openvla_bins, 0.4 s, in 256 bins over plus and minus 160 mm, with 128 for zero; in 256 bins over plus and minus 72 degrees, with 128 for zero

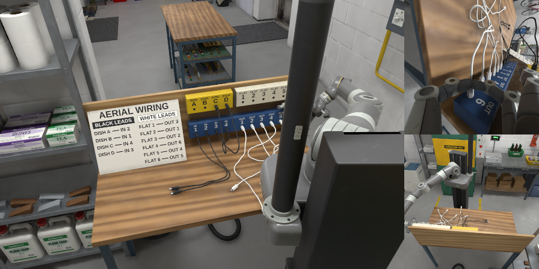R 448 -57 1495, -75 61 24, -62 -55 -56, 0, tips 0 -13 158, 30 106 170, 0 9 160, -30 107 170. Base. Camera 944, -4 -80 -59

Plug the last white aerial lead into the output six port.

128 128 128 128 128 128 32 128 121 129 128 134 123 128 136 131 128 134 123 128 128 128
